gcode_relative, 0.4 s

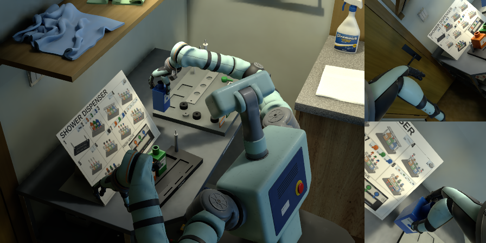R 611 -252 185, 0 0 -100, 100 8 0, 46, tips 13 9 105, 18 67 106, 3 68 105. L 302 383 315, 0 0 -100, -100 0 0, 81, tips 13 10 103, 18 -89 104, 3 -90 105. Base. Camera -396 1083 1329, 44 -65 -61, -84 -55 -2

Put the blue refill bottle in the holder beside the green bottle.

T1 G91 G1 X-40.7 Y84.5 Z-13.1 A-0.1 B0.0 C-2.0 S30.6
T1 M100 (thumb) 0.4 4.4 -1.2
T1 M100 (index) 0.3 -3.8 -0.6
T1 M100 (middle) -0.4 -1.6 0.2
T2 G91 G1 X0.0 Y0.4 Z-0.1
